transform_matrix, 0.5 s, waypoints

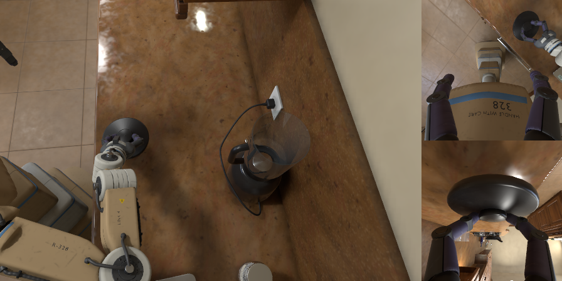R 378 -236 98, 53 45 -72, -65 76 0, 44, tips 0 -29 145, 0 31 146. L 282 -35 463, 0 0 -100, 0 -100 0, 126, tips 0 75 146, 0 -74 147. Camera 198 -628 969, 36 18 -91, 61 -79 8
right matrix: -0.552 -0.646 0.527 0.378 -0.465 0.763 0.449 -0.236 -0.692 0.003 -0.722 0.098; gripper: 0.044; thumb: 0.000 -0.029 0.145; index: 0.000 0.031 0.146
left matrix: 1.000 0.000 -0.002 0.282 0.000 -1.000 0.003 -0.035 -0.002 -0.003 -1.000 0.463; gripper: 0.126; thumb: 0.000 0.075 0.146; index: 0.000 -0.074 0.147

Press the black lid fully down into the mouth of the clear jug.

right matrix: -0.701 -0.262 0.664 0.460 -0.188 0.965 0.182 -0.305 -0.688 0.002 -0.726 0.267; gripper: 0.029; thumb: 0.000 -0.006 0.137; index: 0.000 -0.006 0.132
